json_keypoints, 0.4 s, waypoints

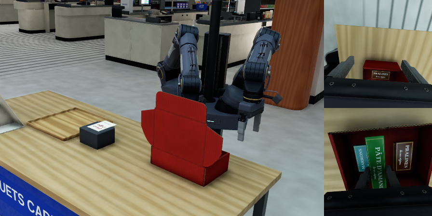R 545 29 122, 0 0 -100, 36 93 0, 34. L 607 270 215, 0 3 -100, 93 -36 -1, 110. Base. Camera 1849 322 702, -90 -28 -32, -31 95 5
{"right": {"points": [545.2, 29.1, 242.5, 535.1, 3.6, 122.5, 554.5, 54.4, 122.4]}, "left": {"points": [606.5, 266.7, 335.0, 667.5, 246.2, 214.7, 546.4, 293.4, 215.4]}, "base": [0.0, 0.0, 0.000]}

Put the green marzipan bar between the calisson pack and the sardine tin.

{"right": {"points": [552.4, 49.1, 237.2, 545.2, 30.3, 117.1, 559.9, 68.7, 117.3]}, "left": {"points": [606.5, 266.7, 335.0, 667.4, 246.2, 214.6, 546.3, 293.4, 215.4]}}
